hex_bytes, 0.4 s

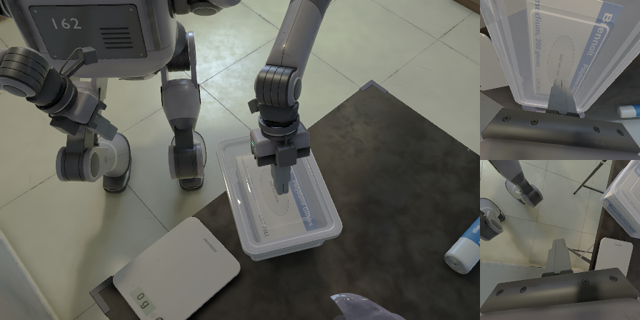R -247 681 526, 38 91 16, 86 -29 -43, 0. L 84 722 432, 9 94 -32, 97 -1 25, 0. Camera 829, 1 83 56, 100 -1 0

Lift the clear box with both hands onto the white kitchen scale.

7A0A118E461F913A5CFFF815A7576BA72882882F25
